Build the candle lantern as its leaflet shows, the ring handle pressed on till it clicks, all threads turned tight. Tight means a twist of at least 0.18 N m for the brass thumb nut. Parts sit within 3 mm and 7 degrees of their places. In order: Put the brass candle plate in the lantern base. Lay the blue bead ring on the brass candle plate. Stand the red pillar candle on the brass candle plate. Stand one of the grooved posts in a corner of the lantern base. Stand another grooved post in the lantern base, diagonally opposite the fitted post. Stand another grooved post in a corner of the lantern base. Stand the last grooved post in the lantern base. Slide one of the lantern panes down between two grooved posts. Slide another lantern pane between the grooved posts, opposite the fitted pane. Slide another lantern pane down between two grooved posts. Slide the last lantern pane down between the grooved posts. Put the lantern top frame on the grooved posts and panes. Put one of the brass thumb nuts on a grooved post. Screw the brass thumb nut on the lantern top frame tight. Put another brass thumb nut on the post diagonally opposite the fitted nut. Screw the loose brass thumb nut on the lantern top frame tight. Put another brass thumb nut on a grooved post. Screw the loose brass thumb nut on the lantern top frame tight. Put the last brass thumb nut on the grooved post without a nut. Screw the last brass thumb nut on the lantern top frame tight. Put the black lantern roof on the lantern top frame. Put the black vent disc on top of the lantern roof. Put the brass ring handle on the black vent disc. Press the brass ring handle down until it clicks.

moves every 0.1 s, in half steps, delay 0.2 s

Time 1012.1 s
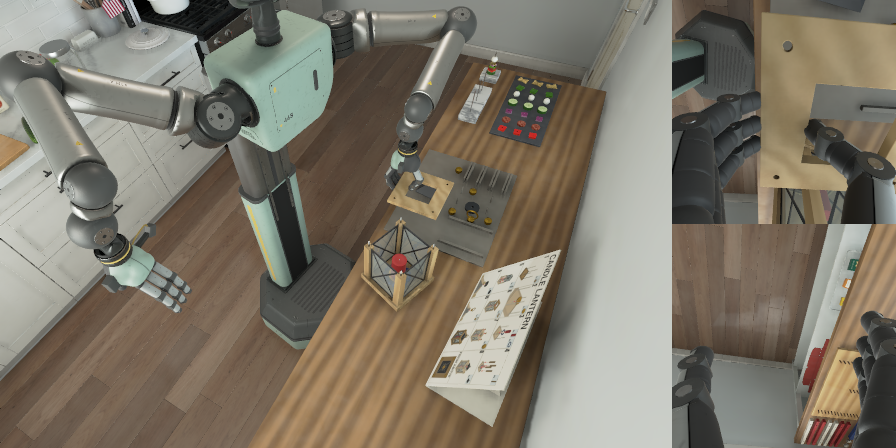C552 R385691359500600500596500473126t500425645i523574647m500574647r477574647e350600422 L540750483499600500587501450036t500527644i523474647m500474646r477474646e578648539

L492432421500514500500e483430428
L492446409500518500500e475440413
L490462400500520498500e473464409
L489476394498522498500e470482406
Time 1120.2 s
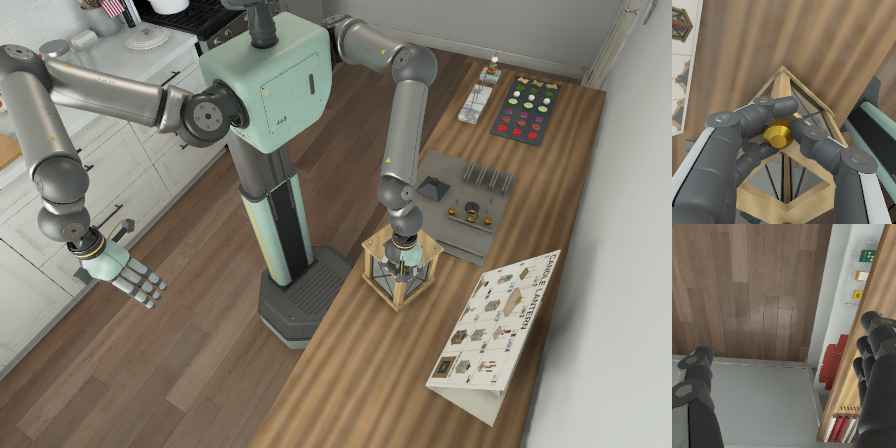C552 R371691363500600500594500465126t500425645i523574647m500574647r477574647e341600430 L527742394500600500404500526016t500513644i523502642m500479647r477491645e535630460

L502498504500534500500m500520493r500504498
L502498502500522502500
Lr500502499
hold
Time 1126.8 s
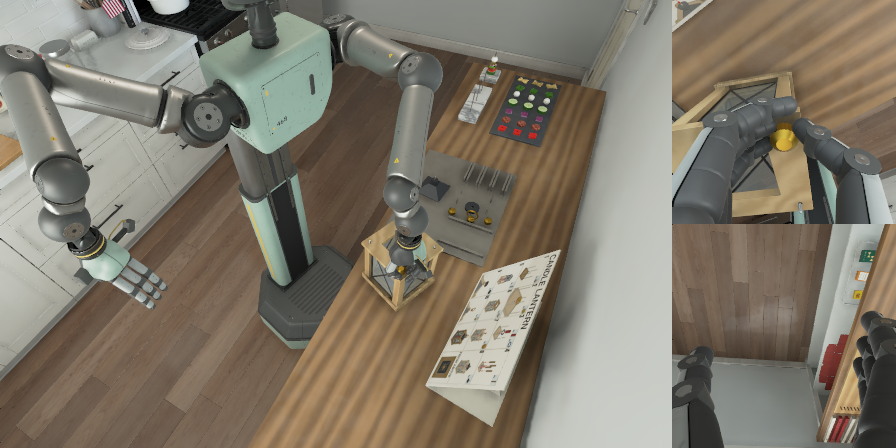C552 R371691363500600500594500465126t500425645i523574647m500574647r477574647e341600430 L530741393500600500407500464014t500517645i523501641m500486646r477484647e539634461

L521440534500474500500t500511501i500477504m500488501r500490500
L533460554500458500500i500480504m500491501r500493500
L543486569500446502500m500495501r500497501
L548506577500438502500i500493501m500499500r500499500
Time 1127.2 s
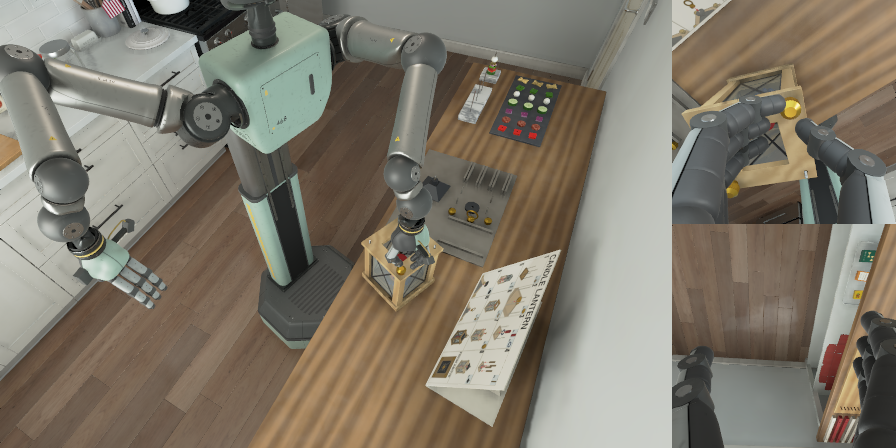C552 R371691363500600500594500465126t500425645i523574647m500574647r477574647e341600430 L531728397500600500407500463025t500521644i523488644m500478646r477477646e542625466

L552522582500432500500t500502500
L552528582500432500500
L548532579500434500500
L550536582500434500500
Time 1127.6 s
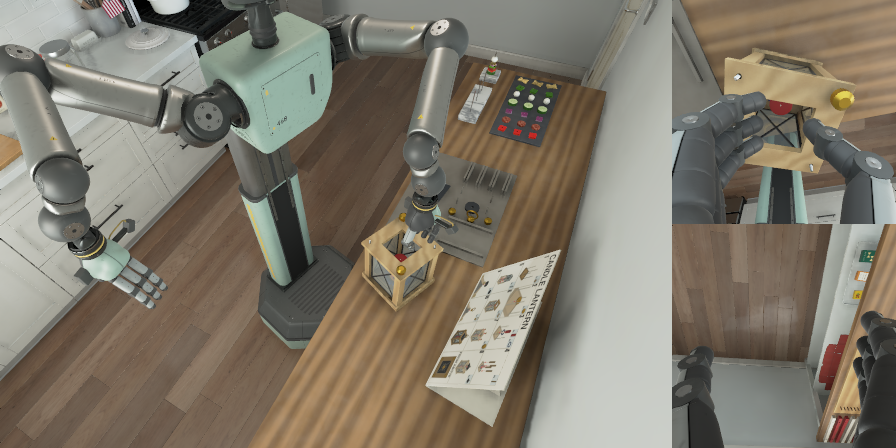C552 R371691363500600500594500465126t500425645i523574647m500574647r477574647e341600430 L543729414500600500436500423035t500527645i523475646m500474646r477474647e560627482

L550540582500432502500
L550540580500434502500
L550544582502434500500
L550546582502434500500
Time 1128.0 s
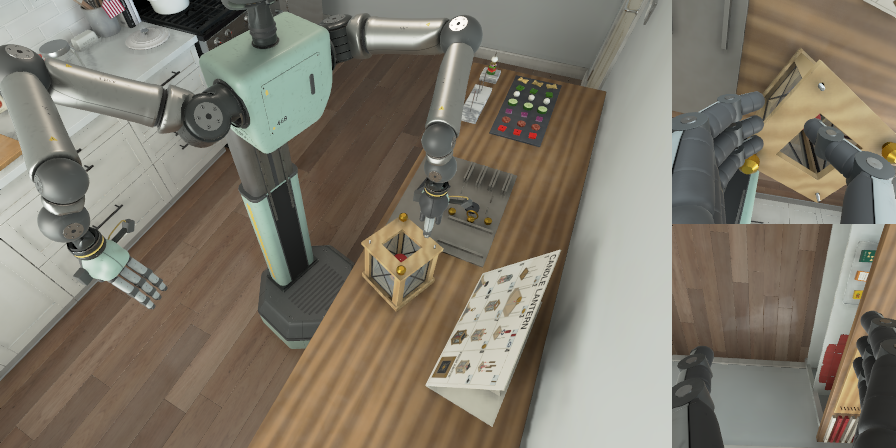C552 R371691363500600500594500465126t500425645i523574647m500574647r477574647e341600430 L552736429500600499476499403036t500527645i523474646m500474646r477474647e569632494

L552550582500434500500
L550552580500434500500
L550554580500434500500
L550554580500434500500
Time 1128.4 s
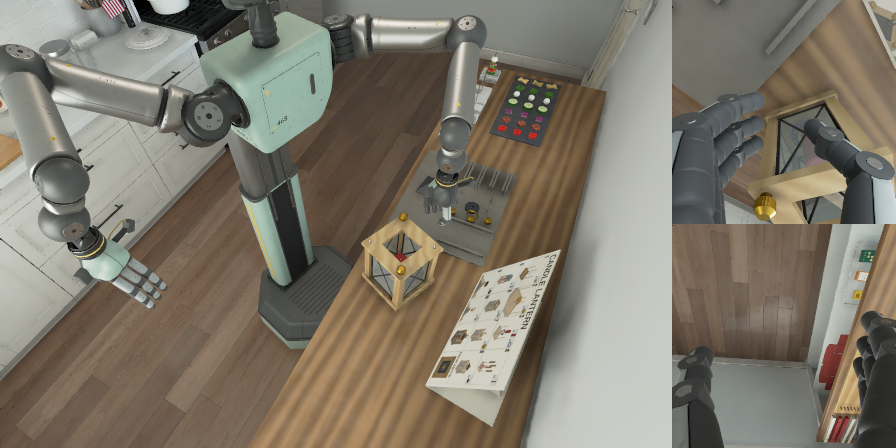C552 R371691363500600500594500465126t500425645i523574647m500574647r477574647e341600430 L563746446500600500525500403036t500528645i523474646m500474646r477474647e577641510

L550558582500434500500
L548558577500436500500
L548560579500436500500e502532561
L548558576500438498500e499528552
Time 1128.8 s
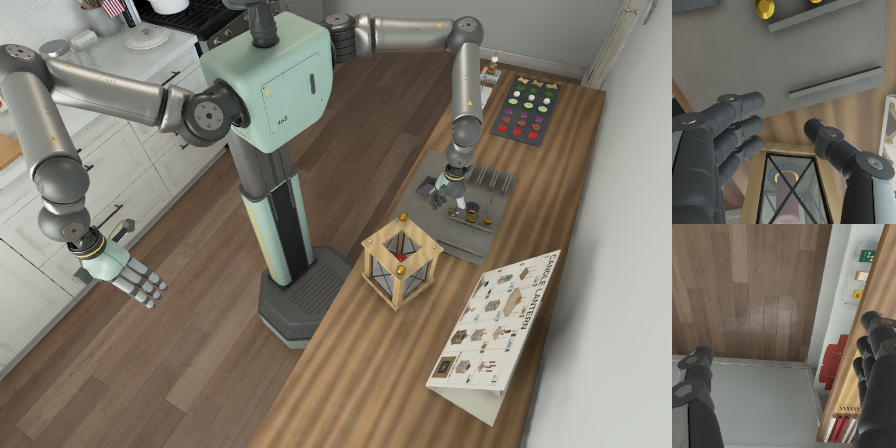C552 R371691363500600500594500465126t500425645i523574647m500574647r477574647e341600430 L573758462499600500568500427036t500528645i523474646m500474646r477474647e580649526

L543556569500444498500e497530548
L534548556498454500500e496528540
L526534541498466500500e497516528
L517518528500478500500
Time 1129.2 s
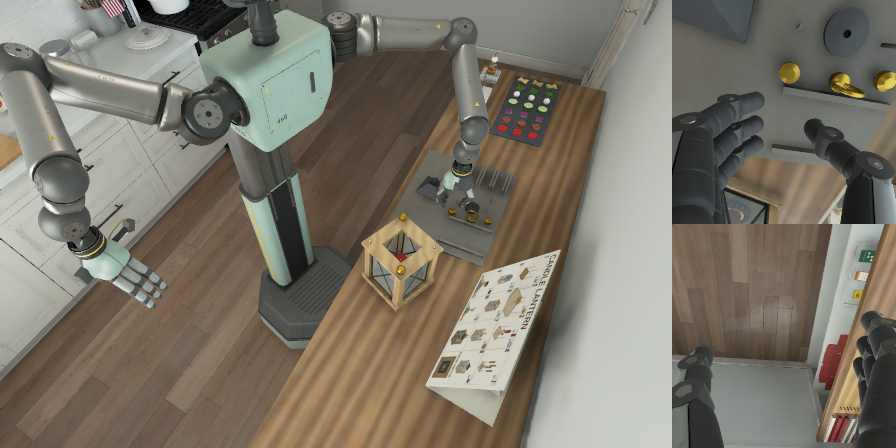C552 R371691363500600500594500465126t500425645i523574647m500574647r477574647e341600429 L583771478500600500593500464036t500528645i523474646m500474646r477474647e580656538

L506510515500488500500
hold
hold
hold
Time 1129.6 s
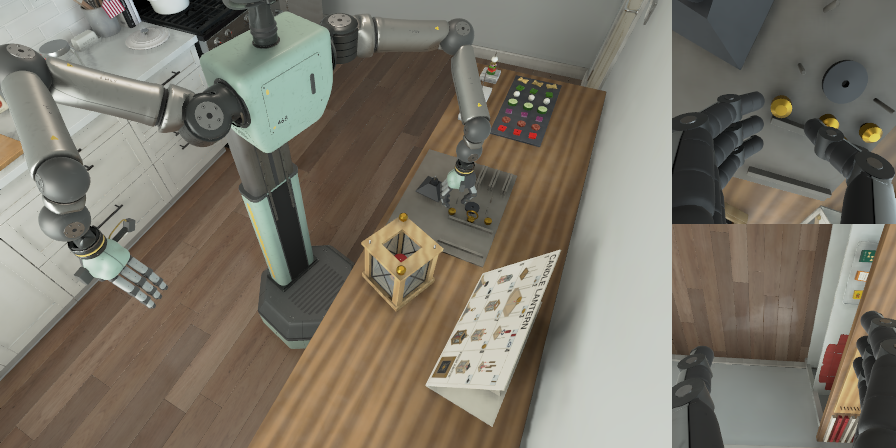C552 R371691363500600500594500465126t500425645i523574647m500574647r477574647e341600430 L588777484499600500599501483036t500528645i523474646m500474646r477474647e579659542

L500498502
hold
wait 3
L498514502
L496532504
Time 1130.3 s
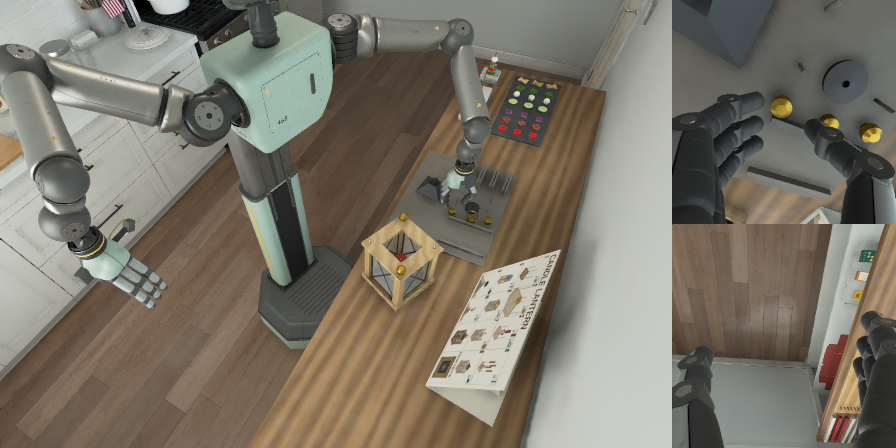C552 R371691363500600500594500465126t500425645i523574647m500574647r477574647e341600430 L588777484500600500599500483036t500528645i523474646m500474646r477474647e579659542

L495544506
L497548506500500498500
L500540502
L500526502
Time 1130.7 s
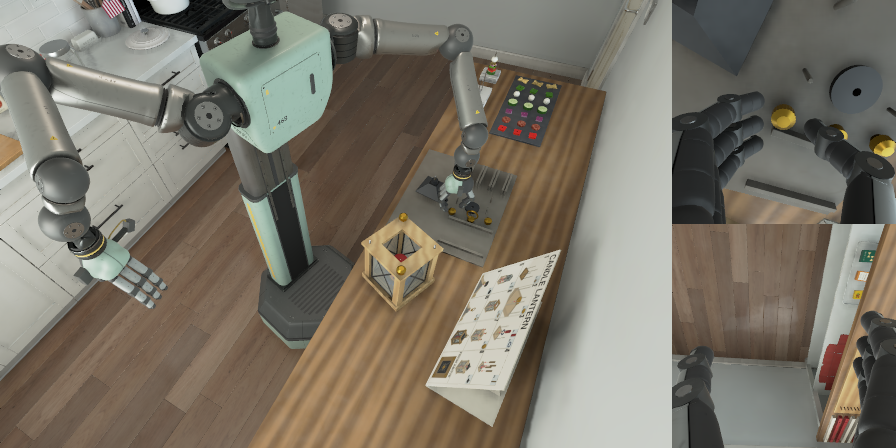C552 R371691363500600500594500465126t500425645i523574647m500574647r477574647e341600430 L587784485500600500599500483036t500528645i523474646m500474646r477474647e579662541

L498512502500500500500
hold
L500500502
Lt500498500i500501500m500501500r500502500
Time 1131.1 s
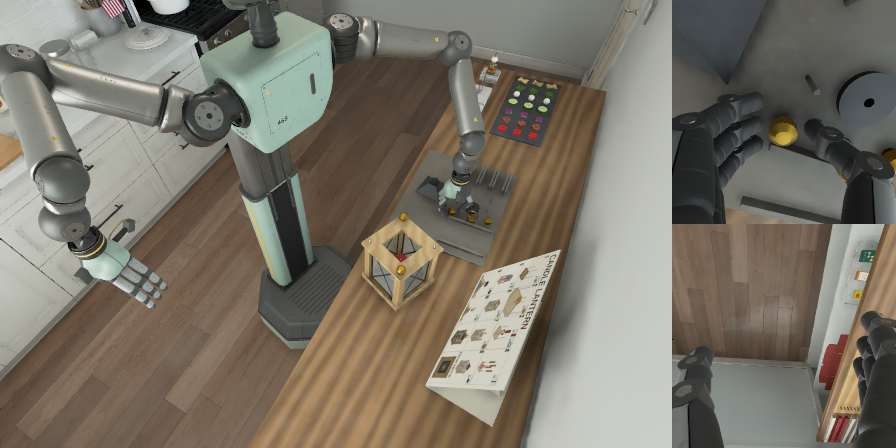C552 R371691363500600500594500465126t500425645i523574647m500574647r477574647e341600430 L587789485500600500598500483036t500528645i523474646m500474646r477474647e579665538

Lt500495500i500504500m500504500r500505500
hold
Lt500495500i500504500m500504500r500505500
Lt500495500i500504500m500504500r500505500
L498498502t500495500i500504500m500504500r500505500
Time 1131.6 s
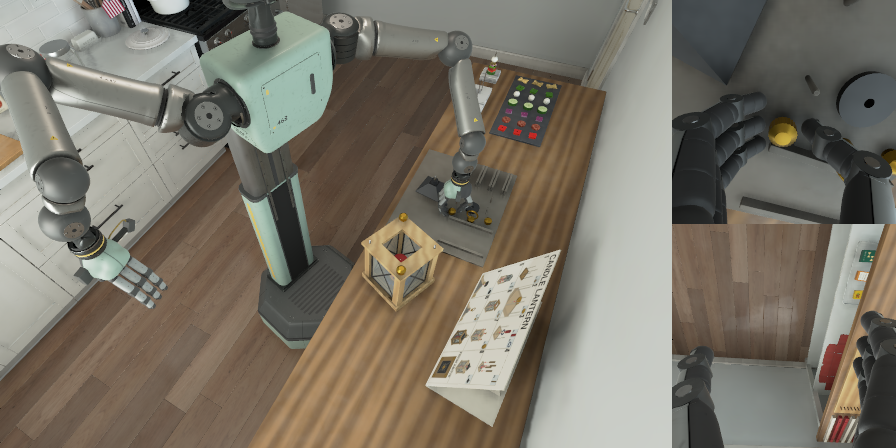C552 R371691363500600500594500465126t500425645i523574647m500574647r477574647e341600430 L587789485500600500599500483029t500524645i523477646m500477646r477478647e579666538

Lt500495500i500504500m500504500r500505500
Lt500495500i500504500m500504500r500505500
Lt500501500i500504500m500499500r500502500
Li500504500r500500499
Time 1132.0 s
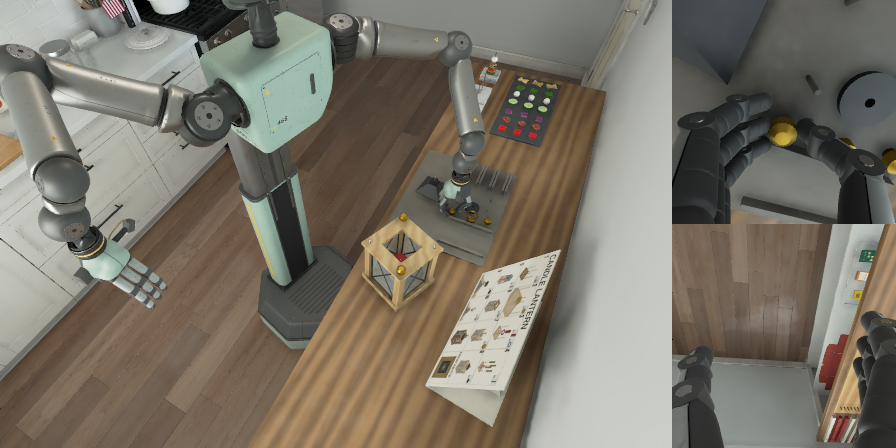C552 R371691363500600500594500465126t500425645i523574647m500574647r477574647e341600430 L587789485500600500598500483022t500520645i523481646m500480646r477482647e579666538

Li500504501r500499500
Li500504500
Li500505500
Li500506500
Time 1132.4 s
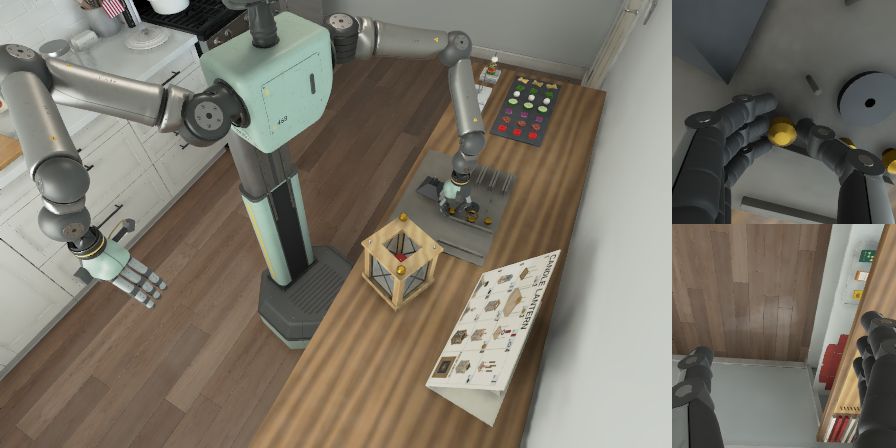C552 R371691363500600500594500465126t500425645i523574647m500574647r477574647e341600430 L587789485500600500598500483023t500520645i523485646m500479647r477483647e579666538

Li500505500
Li500505500
Lt500499500i500501500r500502500
Lt500495499i500501499m500502500r500504499
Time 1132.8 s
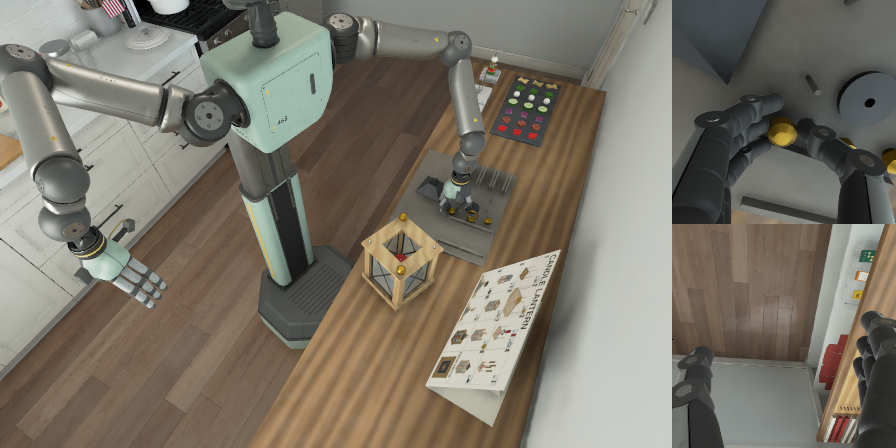C552 R371691363500600500594500465126t500425645i523574647m500574647r477574647e341600430 L587789485500600500599500483024t500521645i523491647m500479646r477482647e579666538

Lt500491497i500503498m500504499r500506498
hold
Lt500495498i500501499
Lt500496499i500501500m500506499
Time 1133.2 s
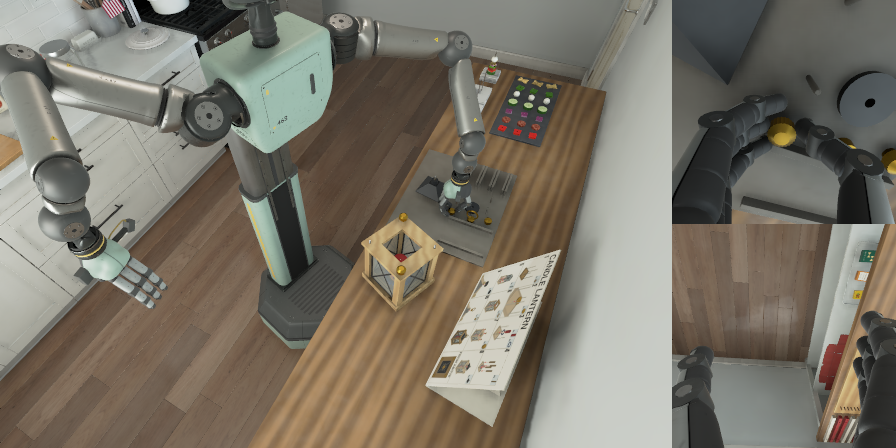C552 R371691363500600500594500465126t500425645i523574647m500574647r477574647e341600430 L587789485500600500598500483021t500518644i523494646m500480647r477483647e579666538

Lt500496499i500501500m500507498r500505499
Lt500495499i500502500m500508498
Lt500494498
L502496502m500508498r500506499
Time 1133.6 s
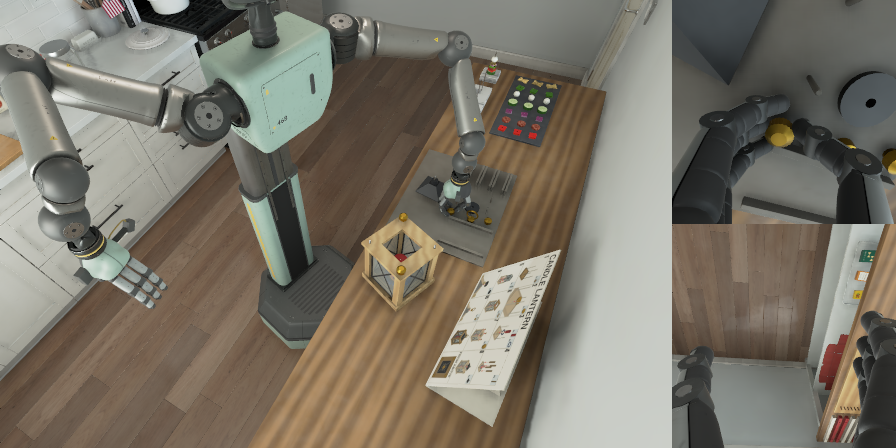C552 R371691363500600500594500465126t500425645i523574647m500574647r477574647e341600430 L587789485500600500598500483019t500516644i523496645m500479647r477484646e579666538

L502482502t500494498i500501500m500509498r500506498
L500468500
L500464502t500493498i500501500
L498468502t500494499r500502500
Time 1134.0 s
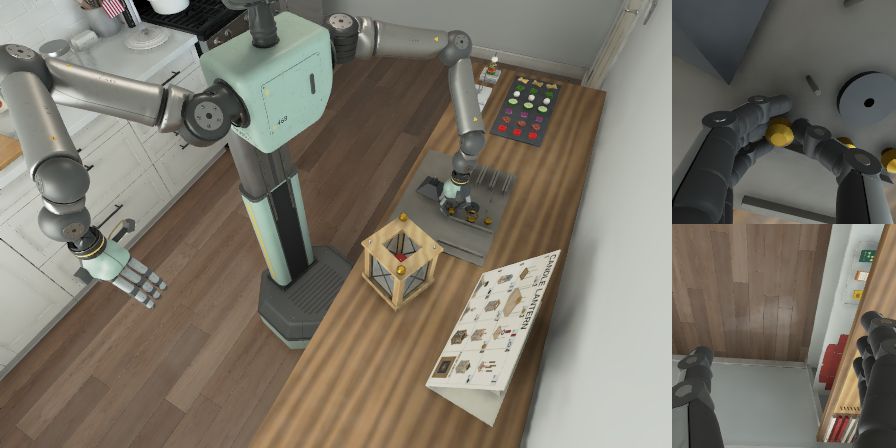C552 R371691363500600500594500465126t500425645i523574647m500574647r477574647e341600430 L587788485500600500598500483019t500516644i523497645m500479647r477486647e579665539

L498480504t500495499m500507498r500501500
Lt500494498
Lt500493497m500508497r500503499
hold
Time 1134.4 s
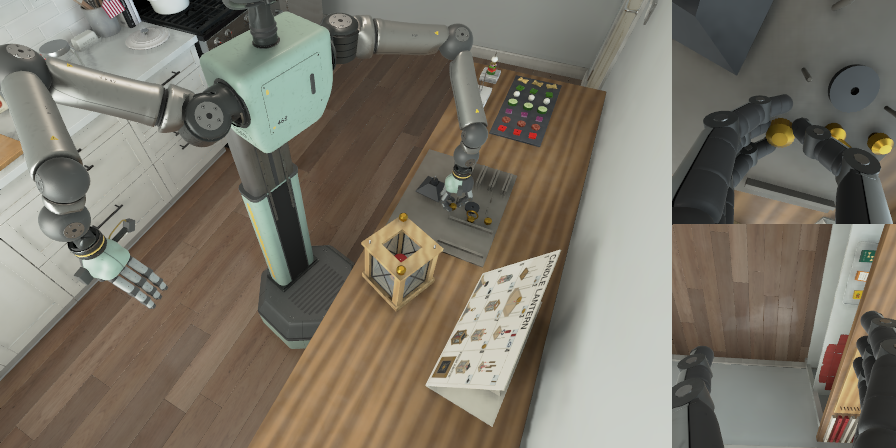C552 R371691363500600500594500465126t500425645i523574647m500574647r477574647e341600430 L587782485500600500599500483018t500516645i523498645m500480647r477487646e579662541

Lt500492497i500501500m500509497r500504499
hold
L498498502
hold
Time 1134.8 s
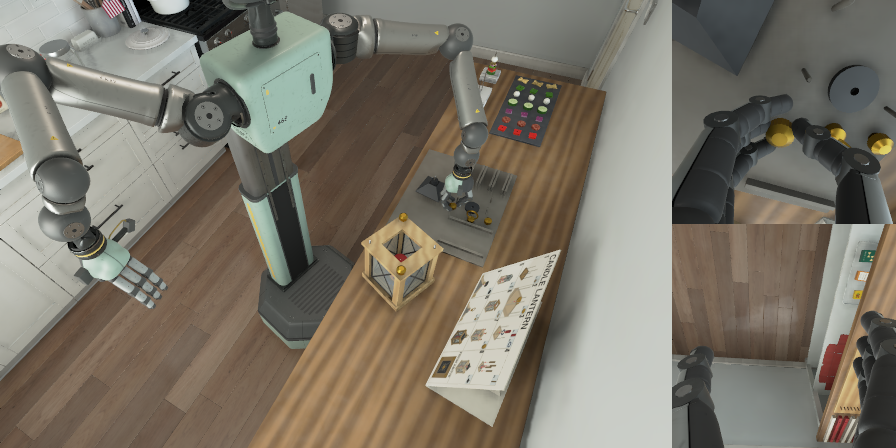C552 R371691363500600500594500465126t500425645i523574647m500574647r477574647e341600430 L587782485500600500599500483017t500516644i523498645m500480647r477487646e579662541

hold
L498482500
L498462500500496500500
L497442494500490500500e503468506
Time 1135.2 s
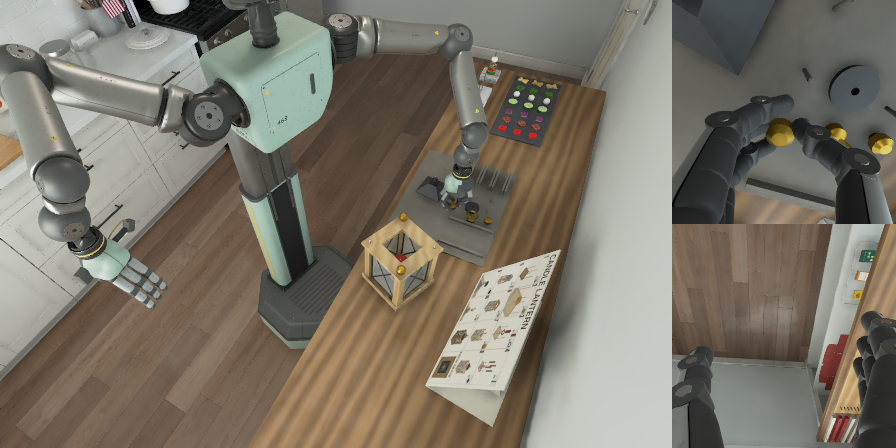C552 R371691363500600500594500465126t500425645i523574647m500574647r477574647e341600430 L587780485500600500598500483017t500516644i523499645m500480647r477487647e579661542

L492430485500482500500
L488422477500472500500
L483422466498460500500
L481426456498450500500
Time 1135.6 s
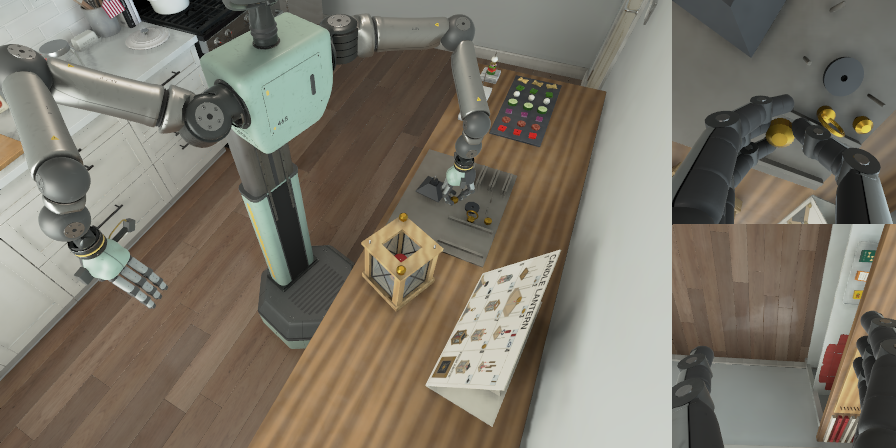C552 R371691363500600500594500465126t500425645i523574647m500574647r477574647e341600430 L586769482500600500600500493017t500516644i523499645m500480647r477487647e579656543

L477432449500442502500
L476442445500438502500
L476446441498434500500
L476454443498434500500e501482452
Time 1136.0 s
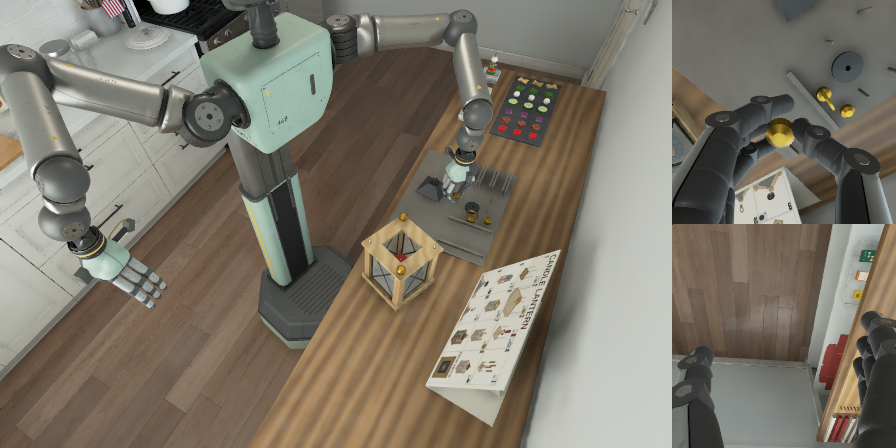C552 R371691363500600500594500465126t500425645i523574647m500574647r477574647e341600430 L582753472500600499595500531017t500516644i523499645m500480647r477487647e580652540

L474458443498432502500e498466443
L476466445498432502500e495454437
L476468441498432502500e491458433
L476470441498432502500e489468436
